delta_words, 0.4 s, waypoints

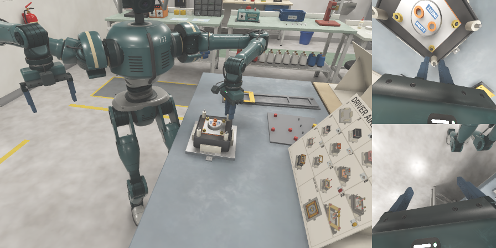R -424 369 671, 0 100 0, 79 0 62, 110. L 184 510 835, 1 100 -1, -31 1 95, 25. Base. Camera 604, 0 56 83, 100 -1 0

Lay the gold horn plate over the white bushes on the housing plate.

L up 15 tipaway 0 B500500500
